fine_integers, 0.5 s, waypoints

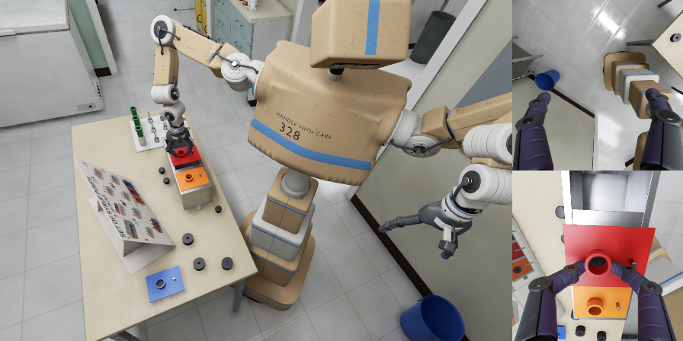R 85 -509 180, 0 0 -100, -75 66 0, 27, tips 0 -22 146, 0 22 146. L 287 330 518, 0 0 -100, 0 -100 0, 126, tips 0 75 146, 0 -74 147. Base. Camera 721 42 1093, -60 -19 -78, -41 91 10
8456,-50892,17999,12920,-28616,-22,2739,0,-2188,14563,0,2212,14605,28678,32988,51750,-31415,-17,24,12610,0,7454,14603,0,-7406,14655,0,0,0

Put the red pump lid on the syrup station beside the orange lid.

8793,-50558,16756,12778,-28295,121,1212,0,-694,14063,0,33,13807,28641,33058,51744,-31428,-9,9,12610,0,7454,14603,0,-7406,14655,24,27,-12
